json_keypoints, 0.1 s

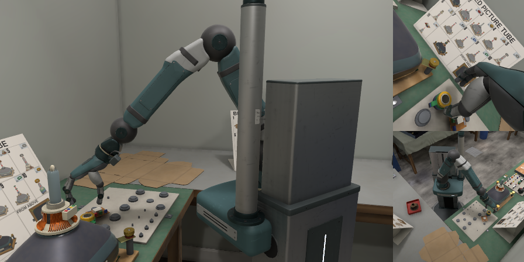R 305 467 88, 1 2 -100, 49 87 2, 62, tips 15 9 124, 24 85 126, 6 85 125. Base. Camera -582 634 473, 83 -51 -21, -52 -85 0
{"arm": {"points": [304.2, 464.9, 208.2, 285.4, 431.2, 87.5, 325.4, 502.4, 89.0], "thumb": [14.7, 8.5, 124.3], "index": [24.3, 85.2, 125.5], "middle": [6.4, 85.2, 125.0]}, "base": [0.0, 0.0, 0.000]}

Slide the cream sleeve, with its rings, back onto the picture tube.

{"arm": {"points": [304.9, 464.3, 182.1, 286.9, 432.1, 61.4, 324.9, 500.1, 62.7], "thumb": [14.7, 9.5, 124.3], "index": [23.3, 85.2, 125.5], "middle": [6.4, 84.2, 125.0]}}
